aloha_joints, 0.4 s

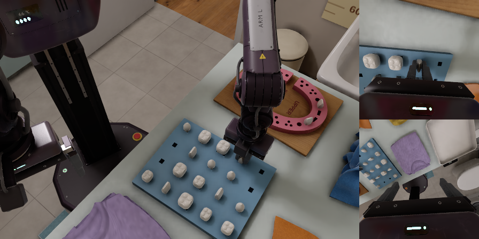R joints 133 22 -123 94 -74 39 155, 488 -133 332, 1 1 -100, 1 -100 -1, 110. L joints 88 49 -116 83 -63 3 61, 495 305 39, 0 0 -100, 89 45 0, 13. Torso joints 791. Base. Camera 788 -42 831, -50 27 -82, 49 87 -1
[1.543, 0.854, -2.027, 1.445, -1.095, 0.053, 1.072, 0.12, 2.330, 0.378, -2.144, 1.635, -1.293, 0.677, 2.711, 1.00, 0.791, 0.000, 0.000, 0.000]

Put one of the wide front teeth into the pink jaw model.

[1.568, 0.868, -2.016, 1.467, -1.125, 0.057, 1.075, 0.00, 2.330, 0.378, -2.143, 1.636, -1.293, 0.677, 2.711, 1.00, 0.791, 0.000, 0.000, 0.000]
